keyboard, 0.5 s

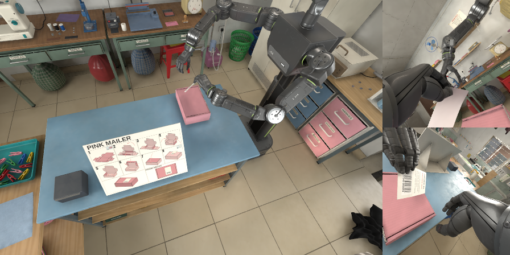R 3 758 908, 4 100 -8, -70 -3 -71, 31, tips 13 18 104, 18 61 105, 4 61 105, -11 62 102, -24 63 92. L 87 739 799, -40 67 63, 37 74 -56, 0, tips 13 -35 104, 17 -45 105, 5 -42 106, -11 -40 101, -23 -41 92. Base. Camera 1777, 5 84 54, 100 -6 0

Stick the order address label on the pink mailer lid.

R> a12 f18 s5 q1 l2 L> a1 f47 w5
